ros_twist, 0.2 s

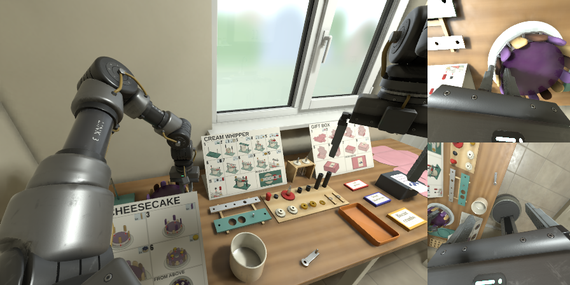R 528 2 1167, 0 0 -100, 0 -100 0, 110. L 455 488 833, 0 0 -100, -63 78 0, 22. Base. Camera 121 59 1357, 67 57 -48, 64 -77 0

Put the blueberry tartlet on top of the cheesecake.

right_twist: {linear: {x: 0.000, y: 0.000, z: 0.000}, angular: {x: 0.00, y: 0.00, z: 0.00}}
right_gripper: {position: 0.110}
left_twist: {linear: {x: -0.108, y: 0.074, z: 0.105}, angular: {x: 0.00, y: 0.00, z: 0.00}}
left_gripper: {position: 0.022}
cmd_vel: {linear: {x: 0.000, y: 0.000}, angular: {z: 0.00}}
